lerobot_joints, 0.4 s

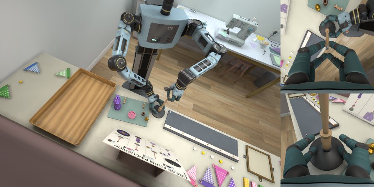R joints 64 22 -123 90 -29 -50 -149, 510 8 42, 79 44 -43, 48 -87 -1, 59, tips 19 -38 131, 19 37 131, -19 38 131, -19 -38 131. L joints 93 16 -94 78 -87 88 -116, 510 30 249, 0 0 -100, -100 -3 0, 4, tips 19 10 131, 19 -10 131, -19 -5 130, -19 5 130. Torso joints 780. Base. Camera 865 -350 937, -49 21 -85, 14 98 16
{"right_j1.pos": 63.8, "right_j2.pos": 21.6, "right_j3.pos": -123.0, "right_j4.pos": 89.7, "right_j5.pos": -29.3, "right_j6.pos": -49.8, "right_j7.pos": -148.7, "right_grip.pos": 53, "right_thumb_x.pos": 18.9, "right_thumb_y.pos": -37.5, "right_thumb_z.pos": 130.7, "right_index_x.pos": 18.6, "right_index_y.pos": 37.4, "right_index_z.pos": 131.0, "right_middle_x.pos": -18.6, "right_middle_y.pos": 37.5, "right_middle_z.pos": 130.6, "right_ring_x.pos": -18.6, "right_ring_y.pos": -37.6, "right_ring_z.pos": 131.2, "left_j1.pos": 92.9, "left_j2.pos": 15.9, "left_j3.pos": -93.8, "left_j4.pos": 77.8, "left_j5.pos": -86.8, "left_j6.pos": 87.7, "left_j7.pos": -116.5, "left_grip.pos": 3, "left_thumb_x.pos": 18.8, "left_thumb_y.pos": 9.8, "left_thumb_z.pos": 130.7, "left_index_x.pos": 18.6, "left_index_y.pos": -10.2, "left_index_z.pos": 130.7, "left_middle_x.pos": -18.6, "left_middle_y.pos": -5.1, "left_middle_z.pos": 130.0, "left_ring_x.pos": -18.6, "left_ring_y.pos": 5.2, "left_ring_z.pos": 130.0, "t1.pos": 780.1, "forward.pos": 0.0, "left.pos": 0.0, "turn_left.pos": 0.0}

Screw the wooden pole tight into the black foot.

{"right_j1.pos": 63.4, "right_j2.pos": 21.0, "right_j3.pos": -123.2, "right_j4.pos": 88.6, "right_j5.pos": -29.1, "right_j6.pos": -49.7, "right_j7.pos": -148.9, "right_grip.pos": 53, "right_thumb_x.pos": 18.9, "right_thumb_y.pos": -37.7, "right_thumb_z.pos": 130.7, "right_index_x.pos": 18.6, "right_index_y.pos": 37.8, "right_index_z.pos": 131.0, "right_middle_x.pos": -18.6, "right_middle_y.pos": 37.6, "right_middle_z.pos": 131.5, "right_ring_x.pos": -18.6, "right_ring_y.pos": -39.8, "right_ring_z.pos": 131.7, "left_j1.pos": 92.0, "left_j2.pos": 12.4, "left_j3.pos": -92.7, "left_j4.pos": 70.9, "left_j5.pos": -87.4, "left_j6.pos": 88.4, "left_j7.pos": -168.6, "left_grip.pos": 0, "left_thumb_x.pos": 18.6, "left_thumb_y.pos": -6.9, "left_thumb_z.pos": 122.8, "left_index_x.pos": 18.6, "left_index_y.pos": 13.9, "left_index_z.pos": 117.8, "left_middle_x.pos": -18.6, "left_middle_y.pos": 15.5, "left_middle_z.pos": 117.4, "left_ring_x.pos": -18.6, "left_ring_y.pos": -15.4, "left_ring_z.pos": 117.4, "t1.pos": 779.6, "forward.pos": -0.1, "left.pos": -0.1, "turn_left.pos": 0.0}
